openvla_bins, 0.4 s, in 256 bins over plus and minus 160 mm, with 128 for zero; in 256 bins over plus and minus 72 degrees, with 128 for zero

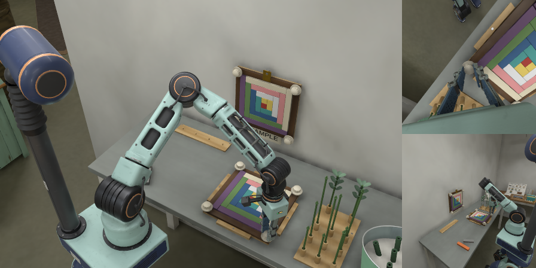R 220 320 1380, 3 76 66, -38 -60 70, 26. Base. Camera 1205, -3 -76 -65

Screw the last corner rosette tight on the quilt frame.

128 127 128 126 77 84 70 128 128 128
